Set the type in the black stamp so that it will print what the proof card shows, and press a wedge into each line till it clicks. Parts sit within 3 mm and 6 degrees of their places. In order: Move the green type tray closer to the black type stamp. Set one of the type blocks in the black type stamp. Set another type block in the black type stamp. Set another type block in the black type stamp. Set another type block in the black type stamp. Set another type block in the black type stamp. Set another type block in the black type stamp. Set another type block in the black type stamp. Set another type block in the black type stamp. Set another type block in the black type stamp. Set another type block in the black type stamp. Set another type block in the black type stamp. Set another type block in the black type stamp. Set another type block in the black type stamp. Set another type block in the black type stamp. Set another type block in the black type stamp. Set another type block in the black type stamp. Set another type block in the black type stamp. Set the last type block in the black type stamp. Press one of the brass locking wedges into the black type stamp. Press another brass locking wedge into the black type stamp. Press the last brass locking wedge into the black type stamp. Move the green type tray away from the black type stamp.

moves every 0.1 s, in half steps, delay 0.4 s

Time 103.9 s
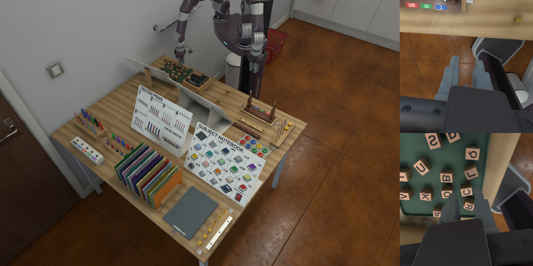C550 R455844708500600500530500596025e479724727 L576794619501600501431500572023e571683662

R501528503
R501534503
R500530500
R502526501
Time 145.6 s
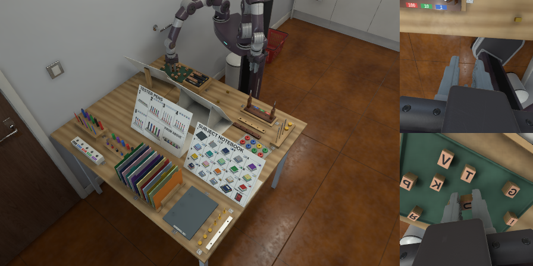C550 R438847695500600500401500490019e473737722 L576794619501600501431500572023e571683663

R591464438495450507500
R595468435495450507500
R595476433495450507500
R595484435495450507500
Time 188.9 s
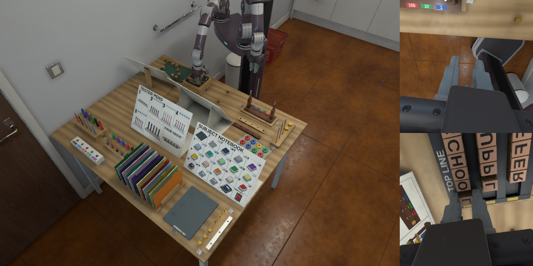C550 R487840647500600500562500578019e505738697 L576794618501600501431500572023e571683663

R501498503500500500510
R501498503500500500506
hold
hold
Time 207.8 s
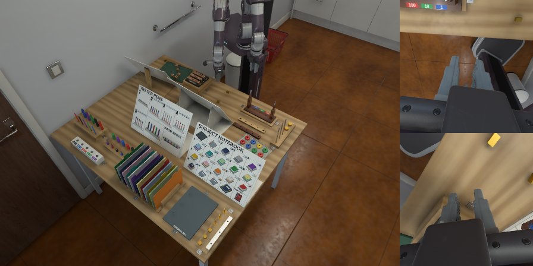C550 R523837648499600501529501404025e527729696 L576794618501600501431500572023e571683663

R506510496
hold
hold
R499498502
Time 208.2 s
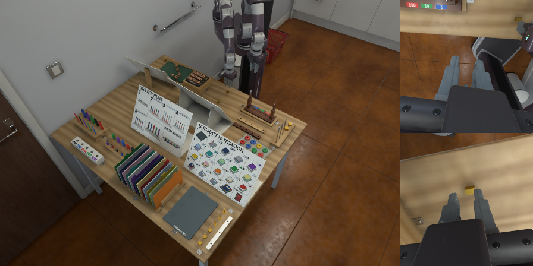C550 R539844641499600501578501438025e536741692 L576794619501600501431500572023e571683663

hold
hold
hold
hold
R495512502500502500500
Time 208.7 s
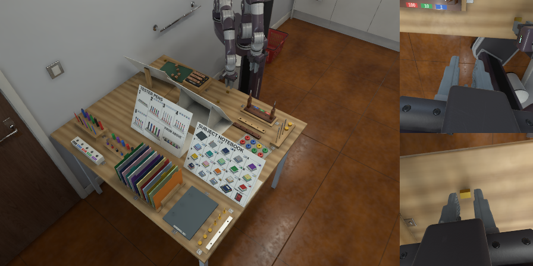C550 R541846640500600500583500444025e537742692 L576793619501600501431500572023e571683663

R493526501500504500500
R494532499501506498500
R496530500
R497524501500502500500
R499520502
R501512503
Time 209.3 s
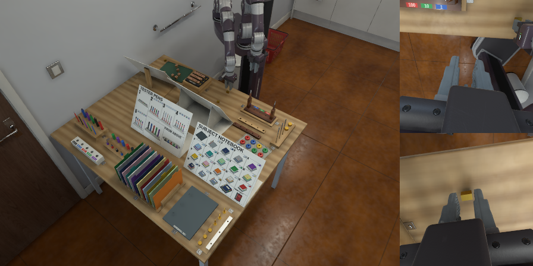C550 R540849640500600500582500442025e536744691 L576793619501600501431500572023e571683663

R501504503498500499488
hold
hold
hold
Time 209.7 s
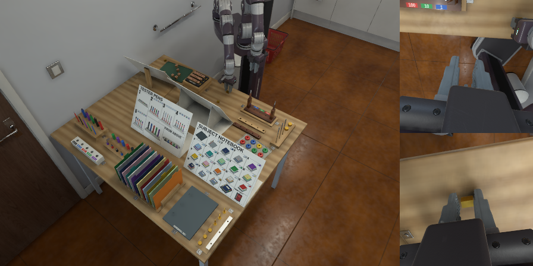C550 R539855640500600501580500441025e536749690 L576794619501600501431500572023e571683663

R499494502500500500493
R499484502500500500504
R499470502
R499454502
R496446505500504500500
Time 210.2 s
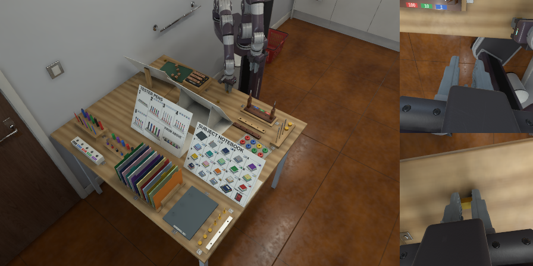C550 R539855640501600500580500441018e536750690 L576794619501600501431500572023e571683663

R482438512502522501500
R462438521502546501500
R433444534502580501500
R408454545502608501500
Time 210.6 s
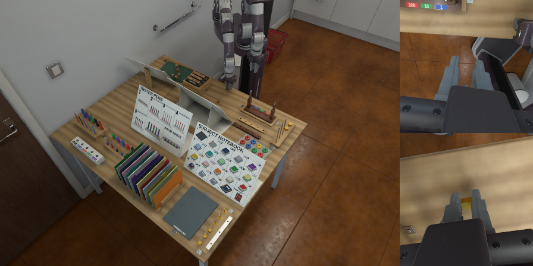C550 R539851640501600500580499441018e536745691 L576794619501600501431500572023e571683663

R395460550503620499500
R395464550503622499500
R397474551502620501500
R404486549502614501500
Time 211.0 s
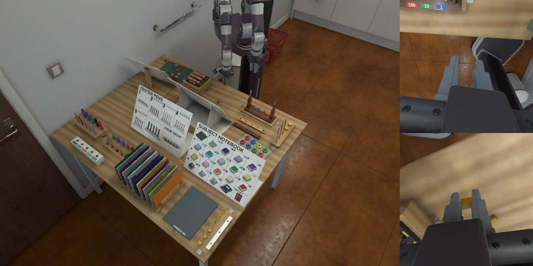C550 R532838643500600499558499418018e532732695 L576794619501600501431500572023e571683663

R429504536502582501500
R457518523502550501500
R483518510502522501500
R494506504
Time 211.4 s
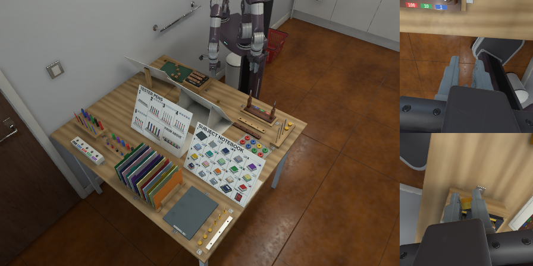C550 R511831653501600499476499403018e519722701 L576794619501600501431500572023e571683663

hold
hold
hold
hold
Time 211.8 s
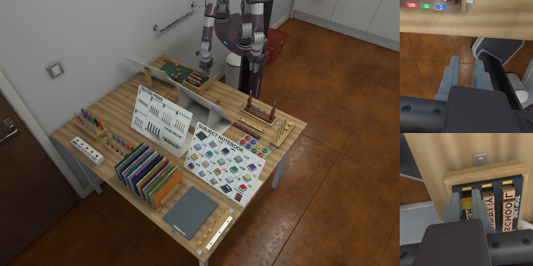C550 R501833658500600500438500421018e513723702 L576794619501600501431500572023e571683663

R501502503
R502506501
R502510501
R501510503500502500500
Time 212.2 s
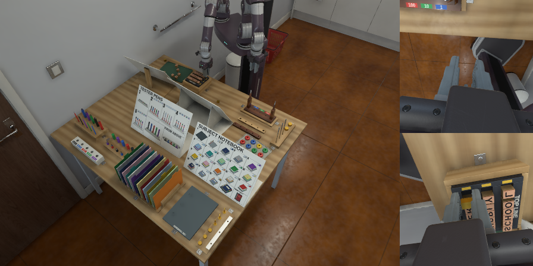C550 R500833658500600500438500421018e513723702 L576794619501600501431500572023e571683663

R501510503
R498508504
R496508505
R495508507
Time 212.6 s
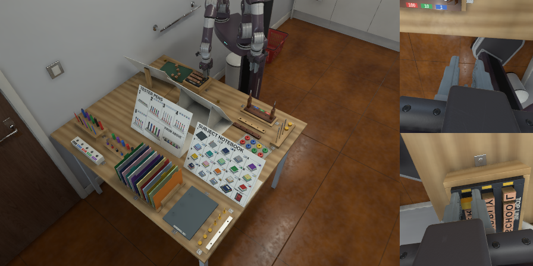C550 R501835658500600500438500421018e513724702 L576794619501600501431500572023e571683663

R498508504
R499508502
R499510502
R499510502
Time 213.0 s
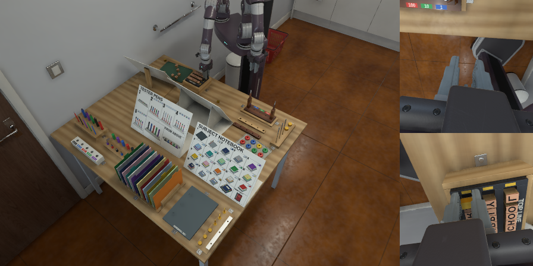C550 R500837659500600500438500422018e512725701 L576794619501600501431500572023e571683663

R501510503
R501510503
R499510502
R498512504
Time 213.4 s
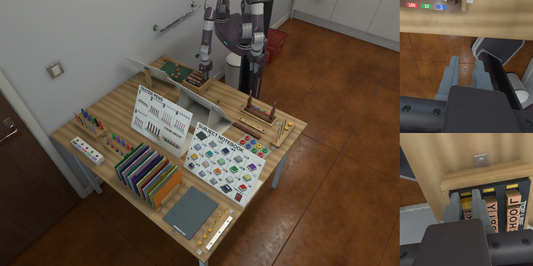C550 R500839659500600500438500422018e512727701 L576794619501600501431500572023e571683663

hold
hold
R498504504
R498500504500500500510
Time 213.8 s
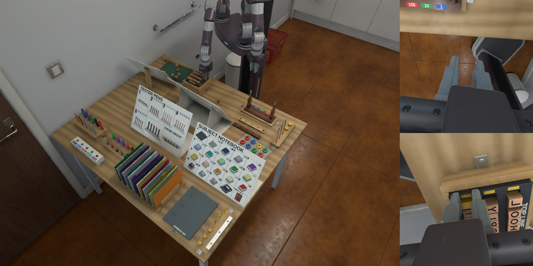C550 R500840658500600500438500422018e512728700 L576793619501600501431500572023e571683663

R498498504500500500506
hold
hold
R501494503
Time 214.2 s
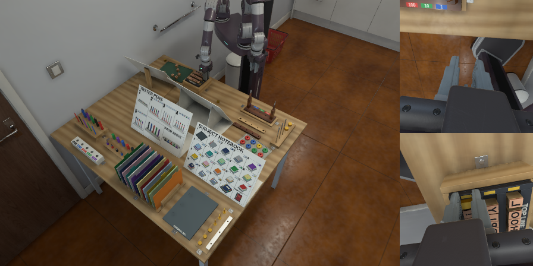C550 R500840658500600500438500422018e512728700 L576794619501600501431500572023e571683663

R502474501
R496454505500504500500
R480454522502524501500
R457468542505550504500
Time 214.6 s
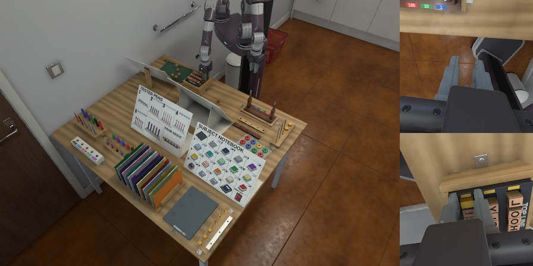C550 R500840659500600500438500422024e512728700 L576793619501600501431500572023e571683663

R434486565508580508500
R416498581508600508500
R408506588506610511500
R408506588507610514500
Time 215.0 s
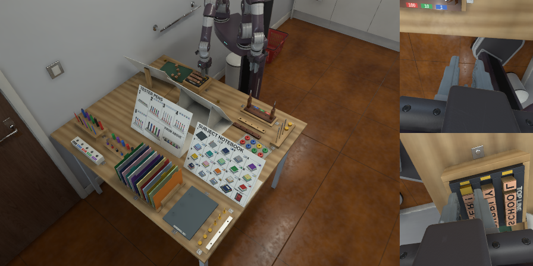C550 R497833661499600500429500430024e512722703 L576794618501600501431500572023e571683663

R410508589505610518500
R409512591504610519500
R409514591504610521500
R410516589501610522500
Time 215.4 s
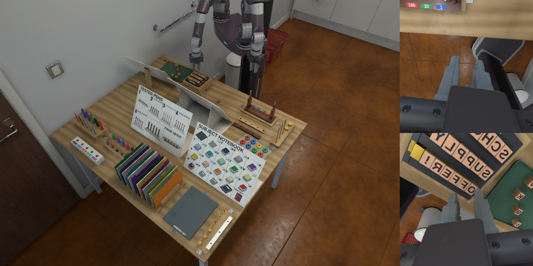C550 R483832675496600506402497483024e503719709 L576793619501600501431500572023e571683663

R410520589499610526500
R410520589499608528500
R410520589498608530500
R411518587497606531500
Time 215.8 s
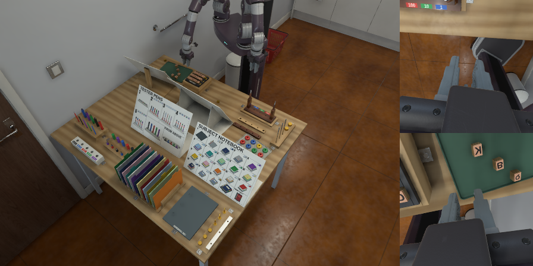C550 R462835695491598515426483565024e493720716 L576794619501600501431500572023e571683663

R411518587494604534500
R411520587493604536500
R413518588492602538500
R421518581493592536500e462538536
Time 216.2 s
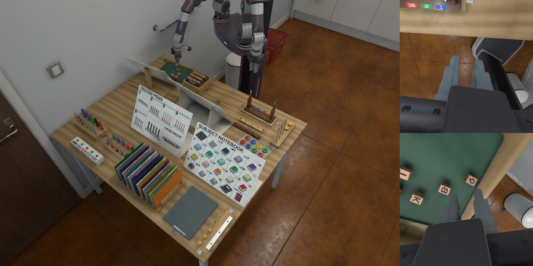C550 R446838711487597521486477596024e482725724 L576794618501600501431500572023e571683663

R442518557494568528500e468532523
R465520535496540518500e479526513
R486512516498518510500e493518506
Le501498498
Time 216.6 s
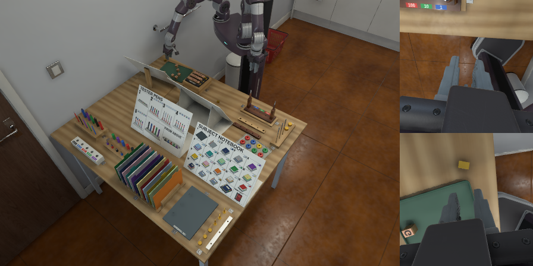C550 R425843730482594529566490574024e474732733 L576793619501600501431500572023e571683663

hold
hold
R501502503
hold
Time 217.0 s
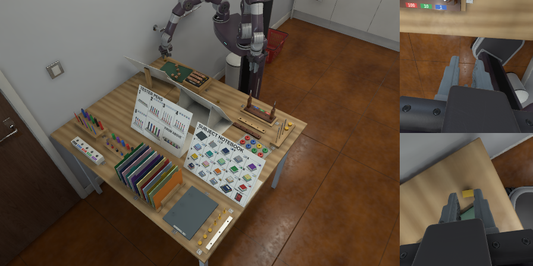C550 R419847736480593532584500554024e469738737 L576794619501600501431500572023e571683663

R501500503
hold
hold
hold
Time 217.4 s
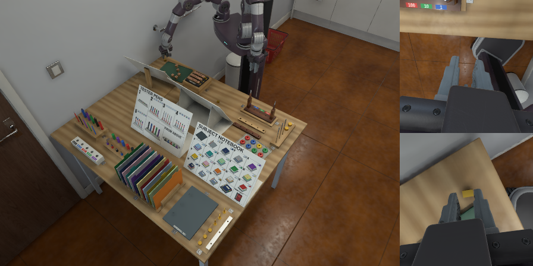C550 R419846736479593532584500554024e469738737 L576794619501600501431500572023e571683663

R501512503
R500524504
R499528506
R499526508
R499522508
R499518508
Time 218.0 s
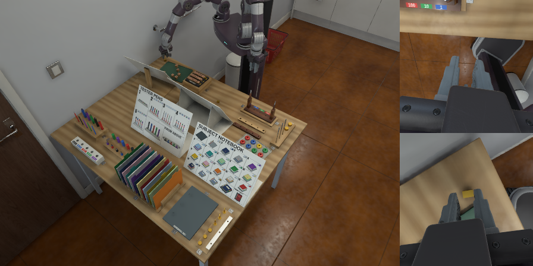C550 R419847736479593532584500555024e469739736 L576793619501600501431500572023e571683663

R498508505
hold
hold
R502498501500498500488
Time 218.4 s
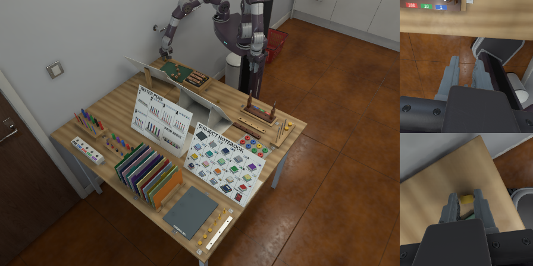C550 R419853738480593532584500554024e467744737 L576793619501600501431500572023e571683663

hold
R502500501500500500500
hold
R502498501500500500493
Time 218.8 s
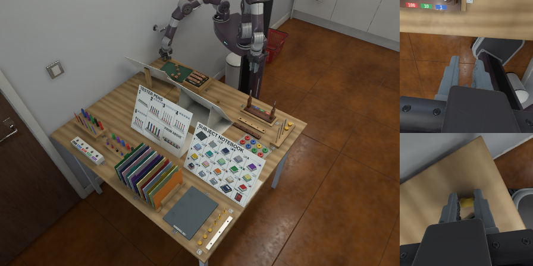C550 R418855738479593531584500554024e467745737 L576793619501600501431500572023e571683663

R501498503500500500504
hold
hold
hold
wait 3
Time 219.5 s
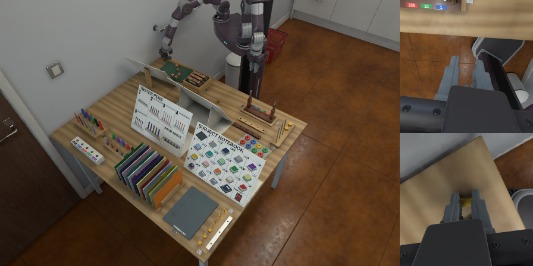C550 R418855738479593532584500555018e467745737 L576793619501600501431500572023e571683663

hold
R503498499
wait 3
R501482503
R503470499
R508468482
R515476461
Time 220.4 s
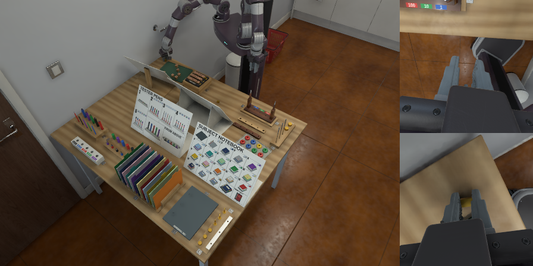C550 R418855738479593532584500555018e467745737 L576793619501600501431500572023e571683663

R522484440
R525494428
R526500426
R521504437
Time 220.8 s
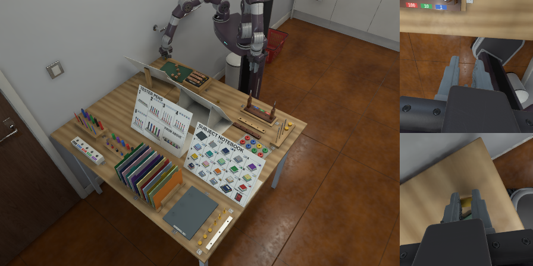C550 R419850737479593531584500555018e468741736 L576793619501600501431500572023e571683663

R514512463
R506518485
R502520501498500499500
R499516502
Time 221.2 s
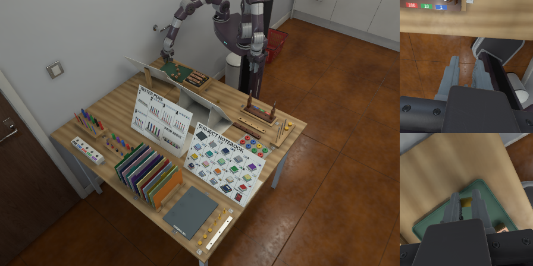C550 R423849723479592532584500555018e472741728 L576794618501600501431500572023e571683663

R499510502
hold
hold
hold
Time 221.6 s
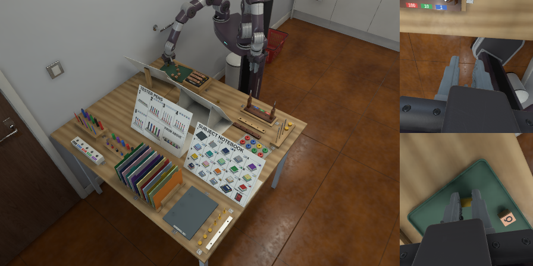C550 R425852717480593532584500555018e473745725 L576794619501600501431500572023e571683663

R501498503500500500510
R501498503500500500507
hold
hold
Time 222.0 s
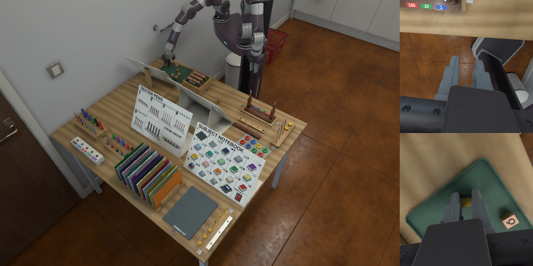C550 R425853717480593532584500555018e473746725 L576794619501600501431500572023e571683663

R505486498
R509466491
R509454489488500493500
R508456492470500480503
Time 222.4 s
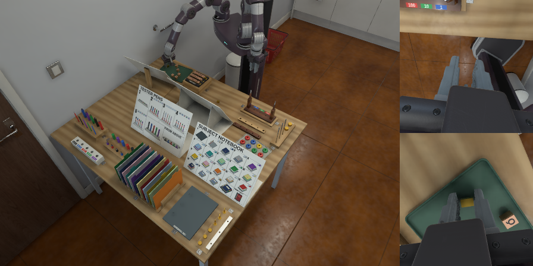C550 R425853717480593532584500555025e473746725 L576794619501600501431500572023e571683663

R506468496458500472500
R501488498456500472496
R500500500466500478500
R498502499482500487500
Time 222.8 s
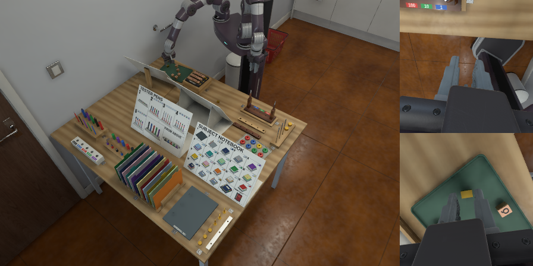C550 R426847715483595526584500555025e474741725 L576794618501600501431500572023e571683663

hold
hold
hold
hold
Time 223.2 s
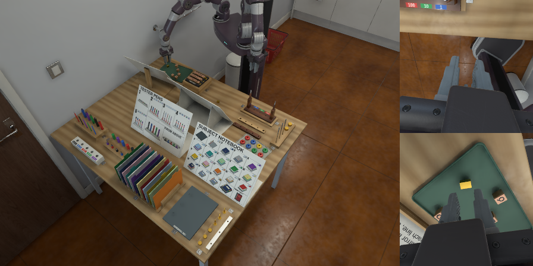C550 R427845715498600503584500555025e469735734 L576793619501600501431500572023e571683663

hold
R502512501
R504526502
R504532502499502502500
R502530501
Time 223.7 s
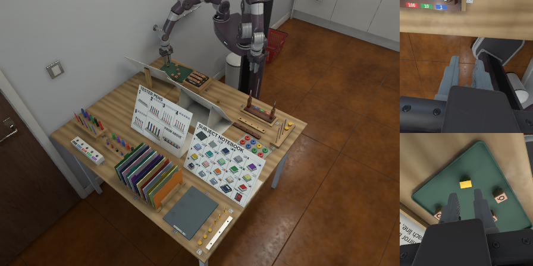C550 R427845715501600500584499555025e468735735 L576794619501600501431500572023e571683663

R502524501
R503520503
R501510503
hold
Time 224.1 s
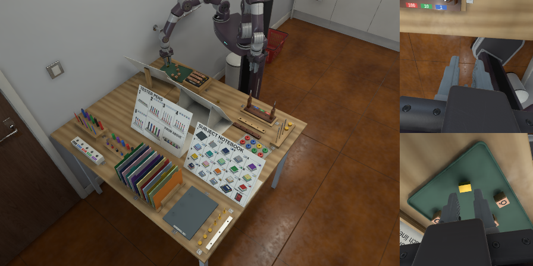C550 R427849715501600500584499555025e467739735 L576794619501600501431500572023e571683663

hold
R502498501500500500488
hold
hold
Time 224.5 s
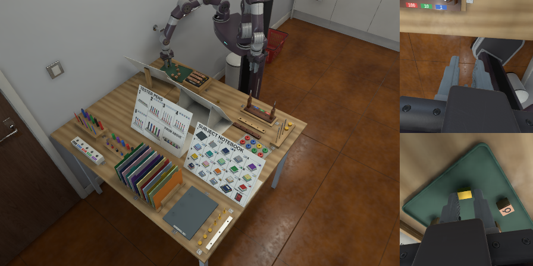C550 R427854715500600500584500554025e466742734 L576793619501600501431500572023e571683663

hold
R501496503
R501484503500500500493
R501470503500500500504
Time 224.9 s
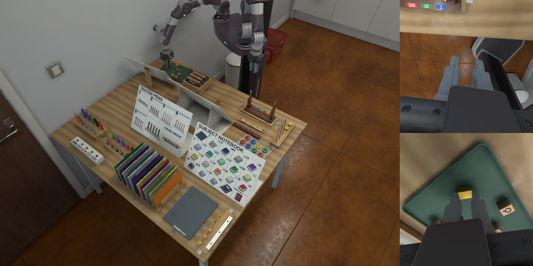C550 R427854714500600500584500554018e466742734 L576793619501600501431500572023e571683663

R502456501
R503446497
R517444486500498500500
R534450472500494500500
R559460450501492498500
